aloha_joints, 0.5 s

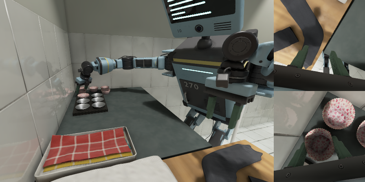R joints 116 59 -88 54 67 -73 64, 611 -664 40, 18 -39 -90, -91 -42 0, 62. L joints 127 55 -77 124 -79 103 -115, 421 237 162, 0 0 -100, -10 -100 0, 55. Torso joints 322. Base. Camera 836 367 357, -57 -77 -30, -81 59 3
[2.218, 0.959, -1.338, 2.160, -1.372, 1.791, -2.012, 0.50, 2.027, 1.037, -1.532, 0.939, 1.162, -1.275, 1.114, 0.56, 0.322, 0.000, 0.000, 0.000]

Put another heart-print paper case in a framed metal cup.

[2.221, 0.959, -1.336, 2.159, -1.369, 1.793, -2.012, 0.50, 2.137, 1.051, -1.562, 1.059, 1.159, -1.395, 1.182, 0.55, 0.320, 0.000, 0.000, 0.000]
